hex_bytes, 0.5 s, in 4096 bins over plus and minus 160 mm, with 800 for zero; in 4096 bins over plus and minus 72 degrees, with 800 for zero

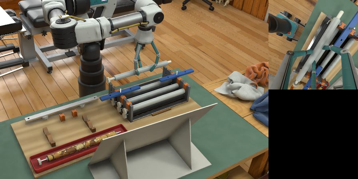R 68 825 1324, -1 100 0, 51 0 -86, 47, tips 0 -8 199, 34 22 199, -34 23 200. Base. Camera 958, 2 58 81, 100 -4 0

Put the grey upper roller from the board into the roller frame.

7FF803827800800800D18800800800800800800800800800800800800
